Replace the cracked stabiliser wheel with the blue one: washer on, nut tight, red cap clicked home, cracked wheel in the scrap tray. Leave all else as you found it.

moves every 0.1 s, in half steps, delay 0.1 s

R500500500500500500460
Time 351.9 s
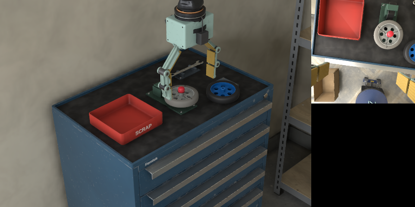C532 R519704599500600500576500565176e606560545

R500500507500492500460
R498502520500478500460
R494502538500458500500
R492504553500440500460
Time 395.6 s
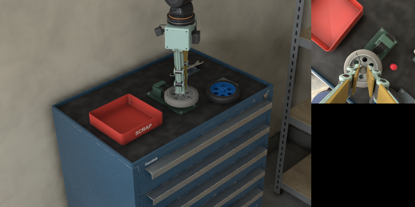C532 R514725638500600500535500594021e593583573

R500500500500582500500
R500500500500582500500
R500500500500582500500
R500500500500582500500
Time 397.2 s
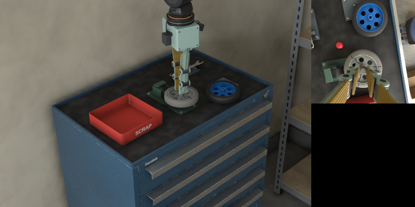C532 R514725638500600500530500405021e593583573

R500500500501530502500
hold
R500500500500500500500
R500500500
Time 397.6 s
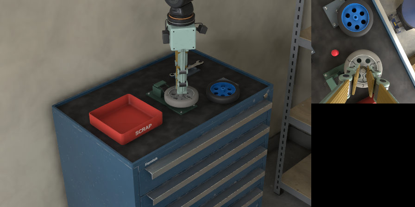C532 R514725638500600500509500400021e593583573

hold
R502500499500498500479
R500500500
hold
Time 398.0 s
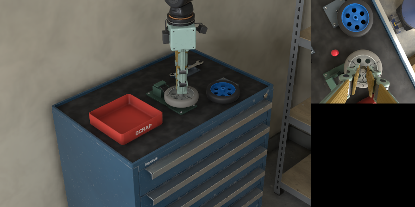C532 R514725638500600500509500400020e593583573

hold
hold
hold
R500500500500482500500
R500500500500450500500
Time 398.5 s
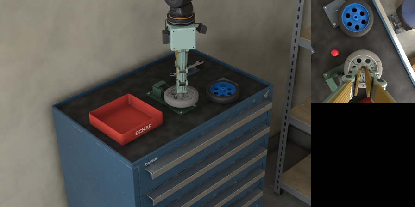C532 R514725638500600500509500400012e593583573

R500500500500428500500
R500500500500420500500
R500500500500420500500
R500500500500420500500
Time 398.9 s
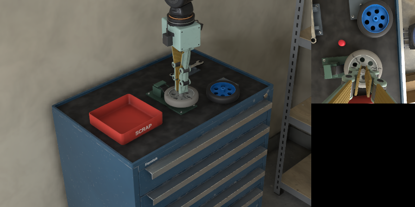C532 R514725638500600500553500415012e593583573

R500500500500420500500
R500500500500420500500
R499500498500420500500
R499500498500420500500
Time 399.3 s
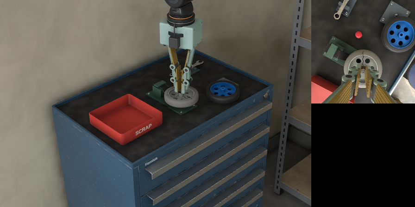C532 R514725638500600500592500461012e593583573

R500500500500420500500
R500500500500420500500
R500500500500420500500
R502500499500420500500
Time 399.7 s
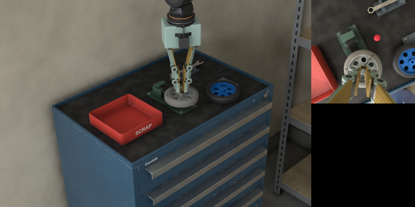C532 R514725638500600500598500520012e594583573

R502500499500420500500
R502500499500420500500
R502498499501418497500
R502498499501420497500
